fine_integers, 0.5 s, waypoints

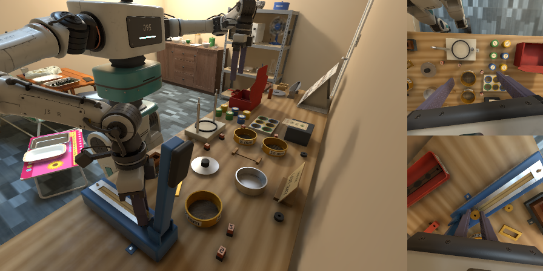R 416 -442 81, 7 -1 -100, -56 82 -5, 27. L 458 224 296, 0 0 -100, 0 100 0, 128. Base. Camera 662 -696 524, -30 80 -52, 92 38 5
41606,-44240,8100,-9126,29429,-525,2673,45795,22392,29592,5,-31412,4,12800,0,0,0

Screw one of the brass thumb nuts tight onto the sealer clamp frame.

41509,-44236,8119,7526,29776,55,2263,45787,22393,29608,7,-31414,5,12800,0,7,3
